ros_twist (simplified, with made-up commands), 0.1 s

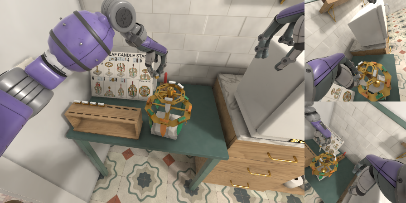R 460 -221 1242, 0 0 -100, 97 25 0, 41, tips 15 19 124, 23 75 125, 7 75 126, -10 40 66. L 550 61 1116, -1 0 -100, -66 75 1, 7, tips 15 -35 124, 24 -56 126, 7 -58 125, -10 -42 56. Base. Camera 123 11 1400, 70 10 -71, 14 -99 0

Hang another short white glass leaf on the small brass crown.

right_twist: {linear: {x: 0.000, y: 0.000, z: 0.000}, angular: {x: 0.00, y: 0.00, z: 0.00}}
right_gripper: {position: 0.041}
right_thumb: {thumb_x: 0.000, thumb_y: 0.000, thumb_z: 0.000}
right_index: {index_x: 0.000, index_y: 0.000, index_z: 0.000}
right_middle: {middle_x: 0.000, middle_y: 0.000, middle_z: 0.000}
right_ring: {ring_x: 0.000, ring_y: 0.000, ring_z: 0.000}
left_twist: {linear: {x: -0.001, y: -0.041, z: -0.053}, angular: {x: -0.03, y: 0.00, z: -0.15}}
left_gripper: {position: 0.000}
left_thumb: {thumb_x: 0.000, thumb_y: 0.000, thumb_z: 0.000}
left_index: {index_x: 0.000, index_y: 0.000, index_z: 0.000}
left_middle: {middle_x: 0.000, middle_y: 0.000, middle_z: 0.000}
left_ring: {ring_x: 0.000, ring_y: 0.000, ring_z: 0.000}
cmd_vel: {linear: {x: 0.000, y: 0.000}, angular: {z: 0.00}}
